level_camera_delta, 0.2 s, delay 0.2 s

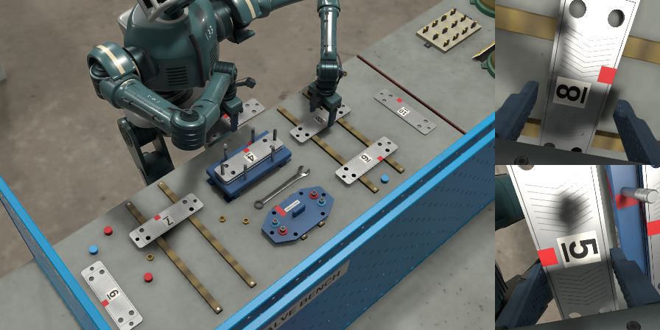R -69 1417 1253, 0 100 0, 63 0 -78, 63. L 244 1507 1356, 0 100 0, 63 0 -78, 76. Base. Camera 2364, 0 80 61, 100 0 0

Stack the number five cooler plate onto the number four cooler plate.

R533451434500499500490 L500500500
